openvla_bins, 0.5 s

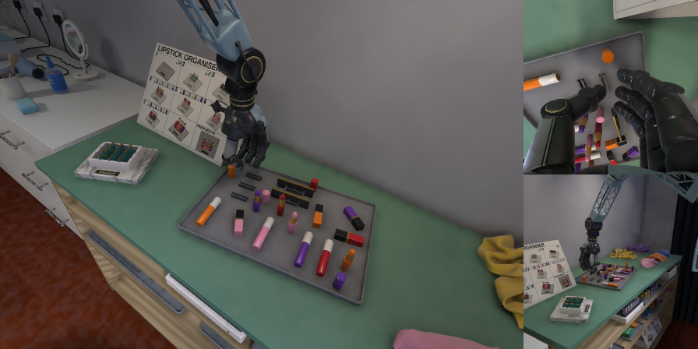R -50 -42 794, -2 72 70, 64 -53 56, 13, tips 0 -19 176, 30 17 178, 0 17 179, -30 17 179. Camera 581, 8 -76 -65

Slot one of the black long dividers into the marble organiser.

214 150 129 132 94 98 22 128 128 128 128 128 128 128 128 128 128 128 128
